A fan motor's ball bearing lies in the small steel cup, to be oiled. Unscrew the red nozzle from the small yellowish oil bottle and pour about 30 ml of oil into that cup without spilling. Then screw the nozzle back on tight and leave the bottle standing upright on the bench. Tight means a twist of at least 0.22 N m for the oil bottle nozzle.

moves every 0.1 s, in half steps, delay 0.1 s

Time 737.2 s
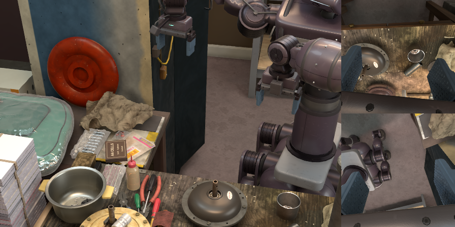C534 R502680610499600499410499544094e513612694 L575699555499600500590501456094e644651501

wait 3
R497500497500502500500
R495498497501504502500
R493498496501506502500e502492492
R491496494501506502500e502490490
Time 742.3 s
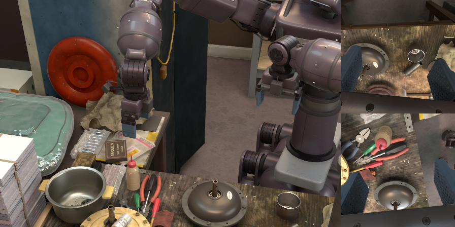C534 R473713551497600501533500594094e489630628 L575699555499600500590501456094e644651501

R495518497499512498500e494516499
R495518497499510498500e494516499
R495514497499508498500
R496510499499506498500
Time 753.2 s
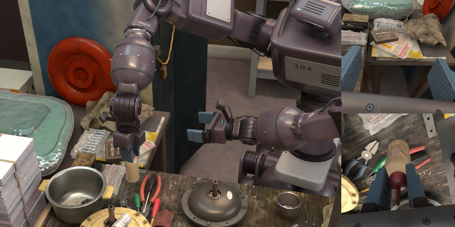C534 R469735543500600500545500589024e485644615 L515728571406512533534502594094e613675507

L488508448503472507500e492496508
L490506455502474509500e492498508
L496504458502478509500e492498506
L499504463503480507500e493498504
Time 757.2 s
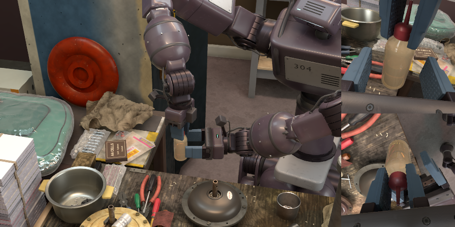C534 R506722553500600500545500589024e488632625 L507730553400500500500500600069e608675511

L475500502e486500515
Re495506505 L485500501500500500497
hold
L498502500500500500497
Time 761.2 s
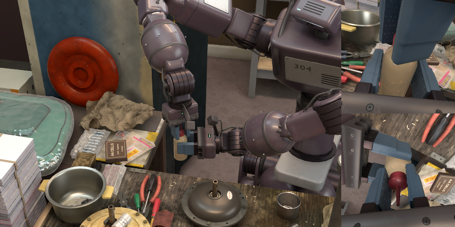C534 R506722553501600500415501447024e484639628 L502730553400500501501500600041e605676514

R500500500498396500500e494514507
R500498502498396500500
R500500502498396500500
R500500500498396500500
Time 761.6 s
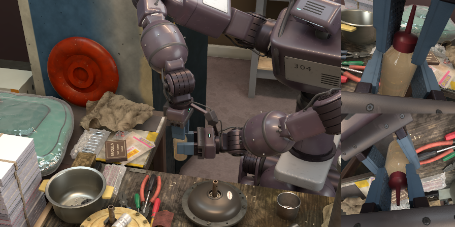C534 R506722553501600500476500403024e483641629 L502729553400500501501500600041e605676514

R500500500500396500500
R500498502498396500500
R500498502498396500500
R498500500498396500500e494512507
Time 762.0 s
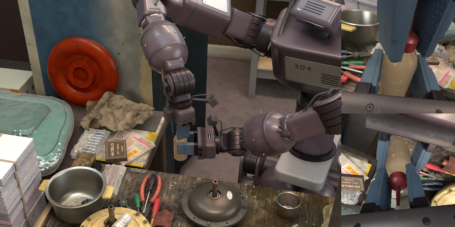C534 R506722553500600500550500413024e482641629 L502730553400500501501500600041e605676514

R498500500500396500500
R498500501500400500500
R500498500498412500500
R500498500498428500510
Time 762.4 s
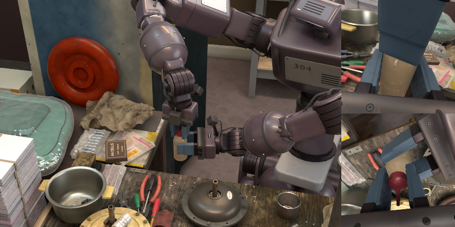C534 R506722553500600500595500470024e482643630 L502730553400500501501500600041e605676514

R500500500500448500508
R498500500500466500500
hold
R500500500500496500500
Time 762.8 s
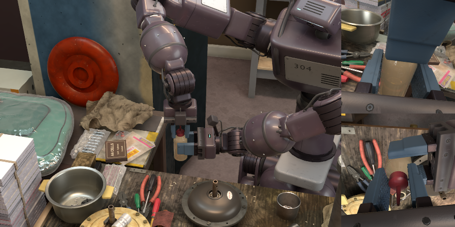C534 R506722553500600500600500504034e482643630 L502730553400500501501500600041e605676514

hold
hold
hold
hold
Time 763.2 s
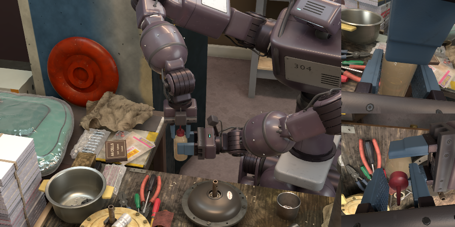C534 R506722553500600500600500505032e482643630 L502730553400500501501500600041e605676514

R500498500500518500500
R500498500500540500500
R500498500500568500500
R500498498500590500500e500500502
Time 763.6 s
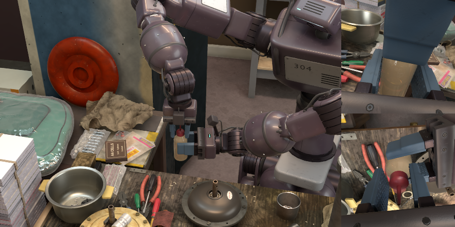C534 R506721553500600500599500485032e482643630 L502730553400500501501500600041e605676514

R500498498500600500500
R500500500500602500500
R500498500500602502500
R502500500502604500500
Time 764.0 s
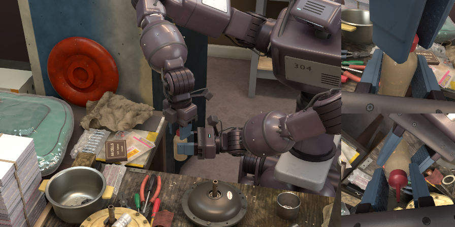C534 R506721553500600500563500422032e482642630 L502730553400500501501500600041e605676514

R500500500502604500500e500500498
R500500500500602500500
R500500500500602502500
R500498500500604502500
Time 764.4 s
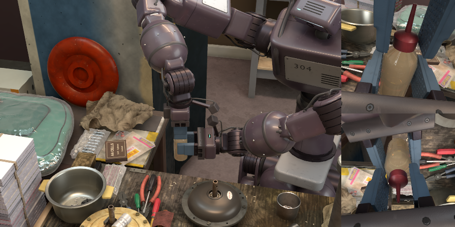C534 R506721553500600500492500400032e482642630 L502730553400500501501500600041e605676514

R500498500500604500500
R500502500500602500500
R500502500502602500500
R502500500502604500500e502496499
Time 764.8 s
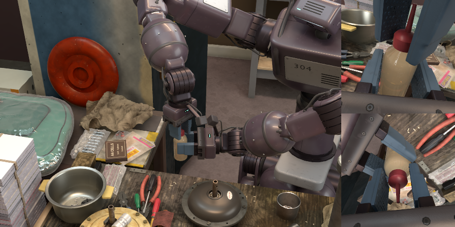C534 R506721553500600500426500433032e483640629 L502730553400500501501500600041e605676514

R500498500500604500500
R498500500500602500500 L500500500
R500500500500602500500
R500500500500604500500
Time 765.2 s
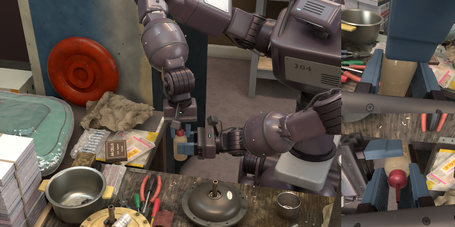C534 R506721553500600500400500503032e484638628 L502730553400500501501500600041e605676514

R500500500500604500500e502494499
R500500500502602500500
R500500500502602500500
R500500500500604500497
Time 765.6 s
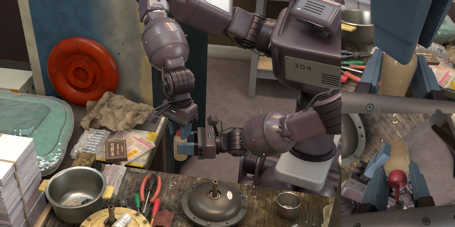C534 R506721553500600500429500571032e485636628 L502730553400500501501500600041e605676514

R500500500500604502500
R500500500500598500500e504492499
R502498499500578500500
R500500500500554500500
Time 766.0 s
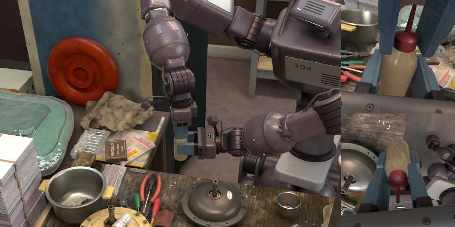C534 R506721553500600500495500600029e486634627 L503730553400500501501500600041e605676514

R500500500500528500500
hold
hold
R500500500500500500497
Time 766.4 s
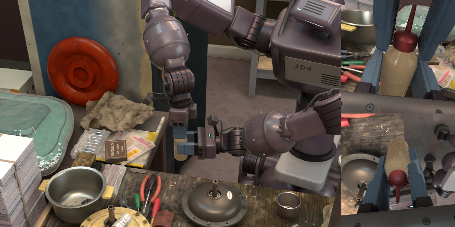C534 R506721553500600500513500599029e487633627 L503730553400500501501500600041e605676514

hold
hold
hold
hold
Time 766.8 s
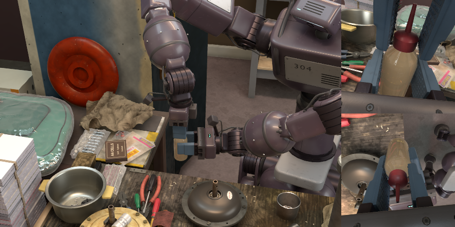C534 R506721553500600500513500599027e487633627 L503730553400500501501500600041e605676514

R500500500500500500497
hold
R500500500500500500497
hold
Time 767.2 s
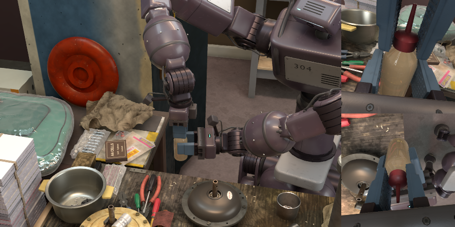C534 R506721553500600500513500599024e487633627 L503730553400500501501500600041e605676514

hold
R500500500500498500500
R500500500500488500500
R500500500500476500500
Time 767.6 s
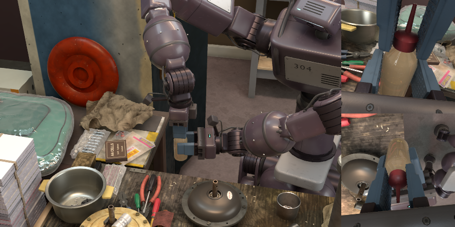C534 R506721553500600500512500599024e487633627 L503730553400500501501500600041e605676514

R500500500500458500500
R500500500500440500500
R500500500500420500500
R500500500500406500500
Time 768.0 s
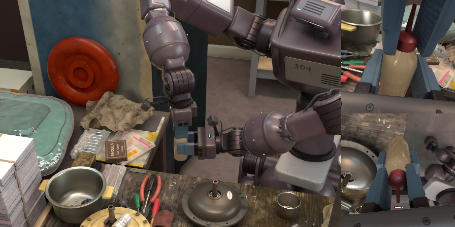C534 R506721553500600500476500597024e486634627 L503730553400500501501500600041e605676514

R500500500500398500500e491514504
R500500500500396500500
R500500502498396500500
R500500500498396500500
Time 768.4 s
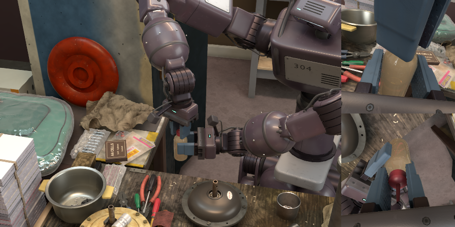C534 R506721553500600500416500555024e485637628 L502730553400500501501500600041e605676514

R500500500500396500500
R500500500500396500500
R500500500500396500500
R500500500500396500500e495512505
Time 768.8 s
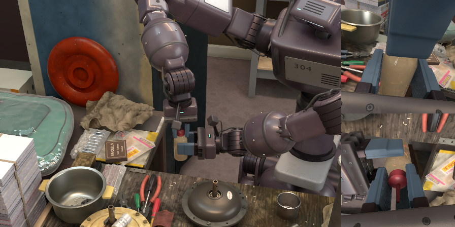C534 R506721553500600500402500481024e484638628 L502730553400500501501500600041e605676514

R500500500498398500500
R498500500498398500500
R498498500500396500500
R500498502500396500500
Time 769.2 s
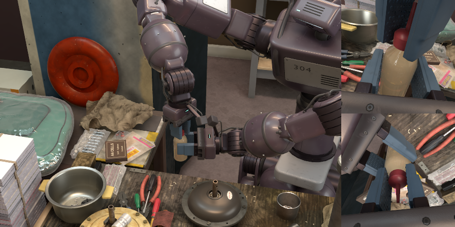C534 R506721553500600500441500419024e483640629 L502730553400500501501500600041e605676513

R500500500498396500500
R500502500498396500500
R500500500500396500500
R500498500500396500500e498510501
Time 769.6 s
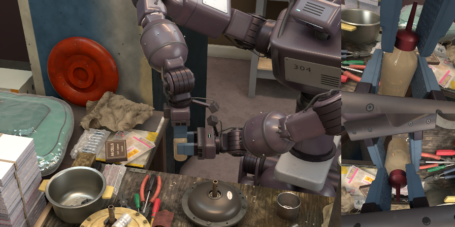C534 R506721553500600500514500401024e483641629 L502730553400500501501500600041e605676513

R500500500498396500500
R500500502498396500500
R500500500500396500500
R500500500500400500500
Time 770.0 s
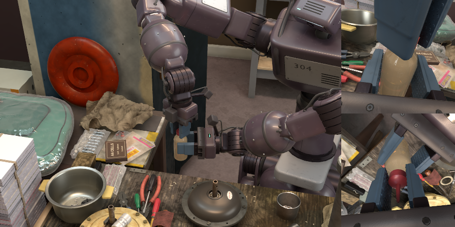C534 R506720553500600500579500439024e482642630 L502730553400500501501500600041e605676514

R500498500498412500500
R500498502498428500500e497508505
R500496500500448500500
R500494500500468500500
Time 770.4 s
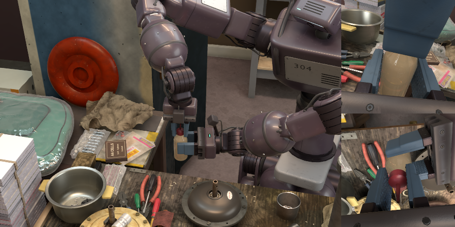C534 R506720553500600500600500494024e482643630 L503730553400500501501500600041e605676514

R500488500500484500500
R500482500
R500476500
R500474500
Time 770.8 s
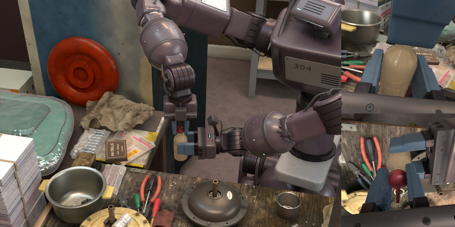C534 R506717553500600500600500505024e482643631 L503730553400500501501500600041e605676514

R500478500
R500484498
R500492500
R500498500
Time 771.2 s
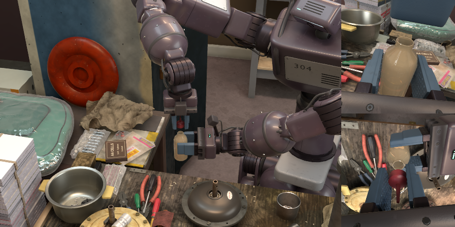C534 R506713553500600500600500505024e482642633 L503730553400500501501500600041e605676514

hold
hold
L509498498502500500500
L518496494506500499500
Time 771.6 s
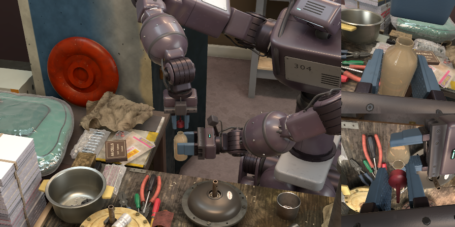C534 R506713553500600500600500505024e482642633 L503730553400500501501500600041e605676514

L536492488515502499500
L551488483520504501500e544494463
L572484476527504500500e561494451
L585482473533504502500e577496444
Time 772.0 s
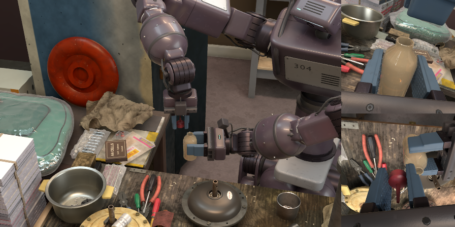C534 R506713553500600500600500504024e482642633 L511728550400500502502488599041e611675508

L594484469537502501500e590504443
L596488467537500501500e597510447
L596492467537500501500e600514452
L597496465539498501500e602518459
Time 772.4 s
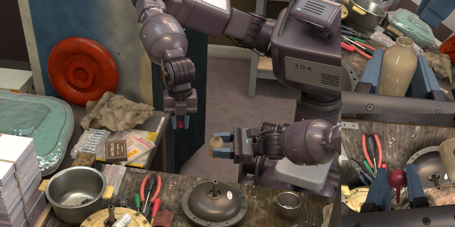C534 R506713553500600500600500504024e482642633 L532725543400499503503463593041e629675497

R500500500 L597500463538496503500e605520465
L597502465536494502500e605522474
L594506467537492501500e606522480
L592512466537490501500e604522488
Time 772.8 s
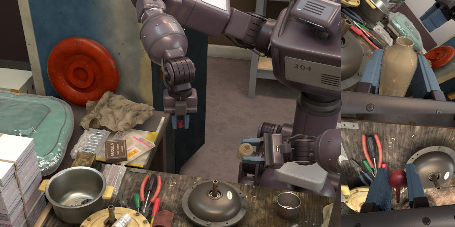C534 R506713553500600500600500504024e482642633 L552725536400498500501439579041e651679489

L588516466535488500500e600520493
L584516468533488502500e595518500
L572514474529490501500e580514502
L557514478522492501500e563508505
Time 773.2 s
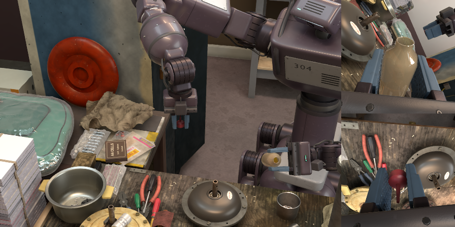C534 R506713553500600500600500504024e482642633 L571728529400499491495421561041e673683487

L539512485515494499500
L523504491508496500500
L511502498
hold
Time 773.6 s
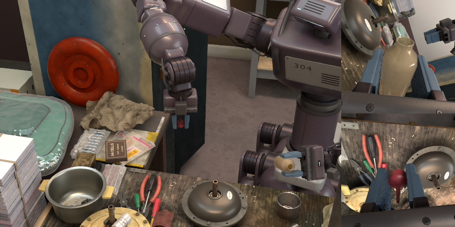C534 R506713553500600500600500504024e482642633 L579730526401500487493415553041e683684488

hold
hold
L500506500508500502500
L499516498516500502500
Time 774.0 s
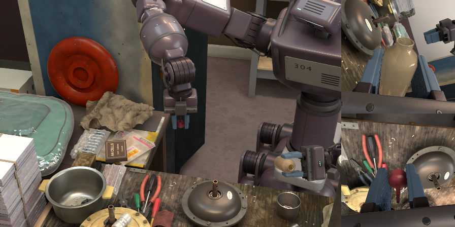C534 R506713553500600500600500505024e482642633 L579730526401500487493415552041e684684488

L499526496524500502500
L501530496532498504500
L501532496535498506500e505532503
L501532496535500506500
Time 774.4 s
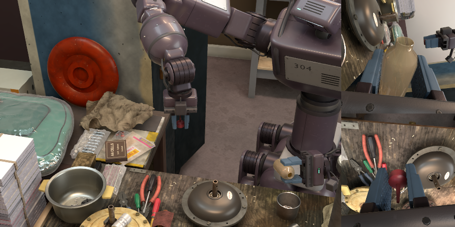C534 R506713553500600500600500504024e482642633 L579736525401500486495406534041e685690489

L499526494534500504500
L501516496534500504500
L501506496530500505500
L500502498524500504500
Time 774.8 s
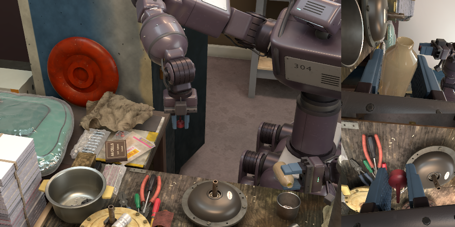C534 R506713553500600500600500504024e482642633 L579741524401500486499400509041e687695490

L500500500514500501500
L500500500506500499500
L500498500504500501500
L500498500504500501500
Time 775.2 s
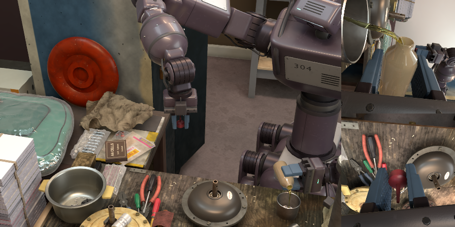C534 R506713553500600500600500504024e482642633 L579741524401500487500400500041e688697490

L500500500504500501500
L500500500504500501500e497494497
L500500500504500501500e497494497
L500498500504500501500
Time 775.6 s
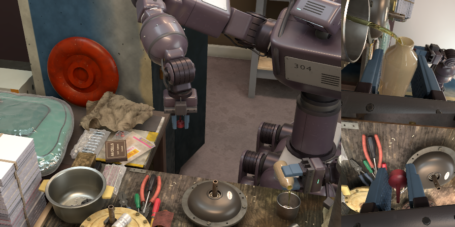C534 R506713553500600500600500504024e482642633 L579741524401500487501400497041e688696490

hold
L500500500504500501500
L500500500504500499500
L500498500504500499500
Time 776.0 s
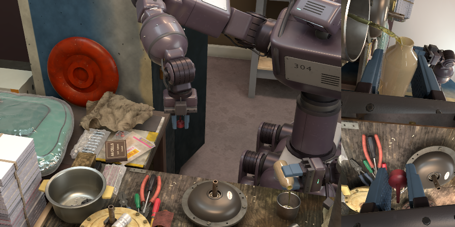C534 R506713553500600500600500504024e482642633 L579741524401500487501400494041e688696490

L500498498504500501500
L500500498504500501500
L500500498504500501500
L500498500504500501500
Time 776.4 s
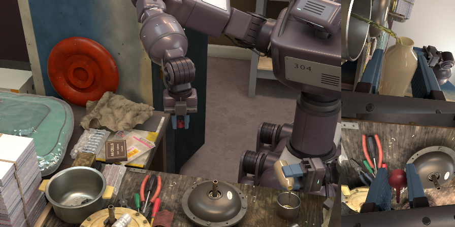C534 R506713553500600500600500504024e482642633 L579741524401500487501400491041e688696490

L500498500504500501500
hold
L500500500504500501500
L500500500504500501500
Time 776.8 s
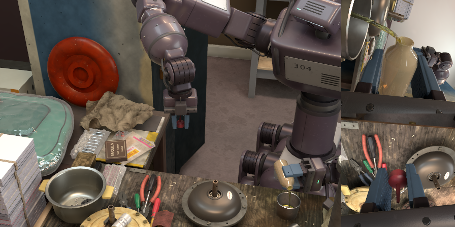C534 R506713553500600500600500504024e482642633 L579740524401500487502401489041e689696491

L500500500504500501500
hold
L500500498496500499500
L501500496488500497500
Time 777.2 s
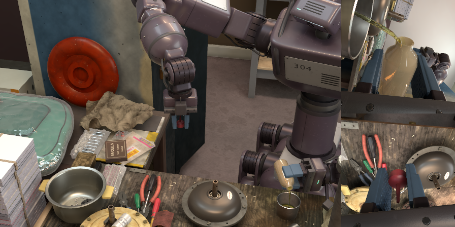C534 R506713553500600500600500504024e482642633 L579740524401500487502401487041e689697491

L500502498476500496500
L500504498466500496500
L500502498462500495500e487488495
L500500498462500495500
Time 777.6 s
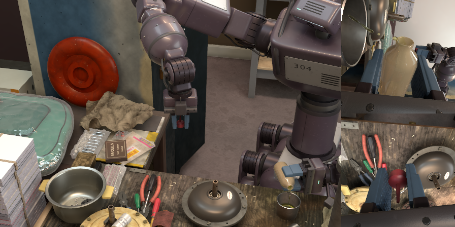C534 R506713553500600500600500504024e482642633 L579741523401500487499400506041e688696490

L499498498462500495500
L500498498462500495500
L500496498462500495500
L500496498462500495500e487482495
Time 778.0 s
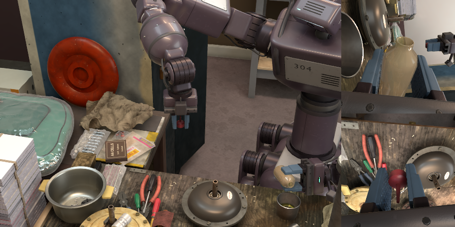C534 R506713553500600500600500504024e482642633 L579741523401500487496406534041e686693489

L500496498462500495500
L499498496462500495500
L501500494463500493500
L495496497462502495500
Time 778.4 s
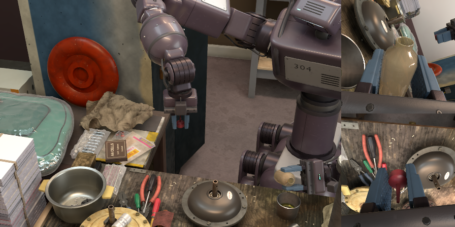C534 R506713553500600500600500504024e482642633 L579740522401500487492419559041e684690489

L469480511468506496500e464480496
L441464525476508498500e436474493
L422452533475512500500e421470494
L415454537475514500500e415472496
